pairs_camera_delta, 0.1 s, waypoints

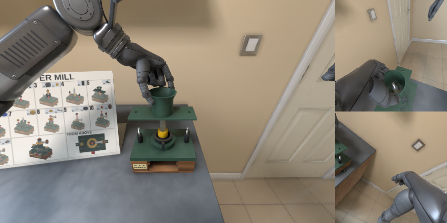R 323 -43 189, 0 86 52, 0 -52 86, 96, tips 15 -12 123, 21 106 124, 4 106 125, -13 107 122, -28 104 102. L -16 -42 322, 30 93 23, -70 37 -61, 35, tips 15 -12 124, 15 -81 125, 6 -45 63, -10 -43 56, -22 -42 51. Base. Head 0 17. Camera 366, 0 -85 -52

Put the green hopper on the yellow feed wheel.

R: position x=+0 y=+0 z=+0 rotation rx=+0.0 ry=+0.1 rz=-0.1 thumb thumb_x=+0 thumb_y=+0 thumb_z=+0 | L: position x=-1 y=+36 z=+22 rotation rx=-0.1 ry=-0.4 rz=+0.2 grip=-15 thumb thumb_x=+2 thumb_y=-21 thumb_z=-3 index index_x=+2 index_y=+20 index_z=-3 middle middle_x=+0 middle_y=+0 middle_z=+0 ring ring_x=+0 ring_y=+0 ring_z=+0 little little_x=+1 little_y=+0 little_z=+0 | base forward=+0 left=+0 turn_left=+0.0 | head pan=+0.1 tilt=+0.2
